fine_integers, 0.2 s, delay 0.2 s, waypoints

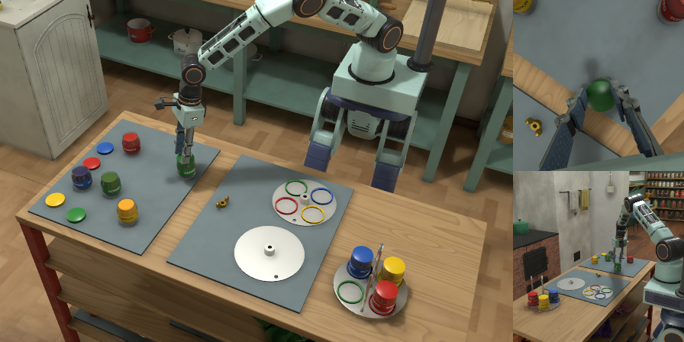R 510 -429 898, 14 -11 -98, -64 -77 -1, 40. Base. Camera 1589 257 1999, -68 -28 -68, -41 91 3
51020,-42870,89774,28938,-10408,2607,3988,0,0,0

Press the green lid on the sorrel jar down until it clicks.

50896,-42805,88093,28897,-10388,2523,3990,0,78,0
